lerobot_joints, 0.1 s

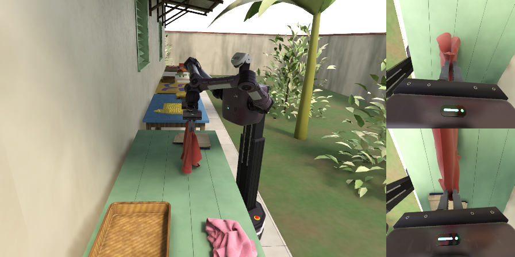R joints 138 29 -118 115 -70 36 110, 419 -107 1107, 0 0 -100, 88 -47 0, 10. L joints 129 16 -121 88 -73 38 39, 520 85 1106, 0 0 -100, 88 -47 0, 8. Torso joints 751. Base. Camera 1248 1240 1625, -51 -79 -35, -85 53 3
{"right_j1.pos": 137.7, "right_j2.pos": 28.9, "right_j3.pos": -118.4, "right_j4.pos": 114.7, "right_j5.pos": -70.3, "right_j6.pos": 35.8, "right_j7.pos": 109.8, "right_grip.pos": 9, "left_j1.pos": 129.1, "left_j2.pos": 16.3, "left_j3.pos": -120.9, "left_j4.pos": 87.9, "left_j5.pos": -73.3, "left_j6.pos": 37.5, "left_j7.pos": 38.7, "left_grip.pos": 7, "t1.pos": 750.6, "forward.pos": 0.0, "left.pos": 0.0, "turn_left.pos": 0.0}

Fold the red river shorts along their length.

{"right_j1.pos": 137.7, "right_j2.pos": 28.9, "right_j3.pos": -118.3, "right_j4.pos": 114.7, "right_j5.pos": -70.3, "right_j6.pos": 35.8, "right_j7.pos": 109.9, "right_grip.pos": 5, "left_j1.pos": 129.1, "left_j2.pos": 16.3, "left_j3.pos": -120.8, "left_j4.pos": 87.9, "left_j5.pos": -73.4, "left_j6.pos": 37.6, "left_j7.pos": 38.7, "left_grip.pos": 7, "t1.pos": 750.8, "forward.pos": 0.0, "left.pos": 0.0, "turn_left.pos": 0.0}
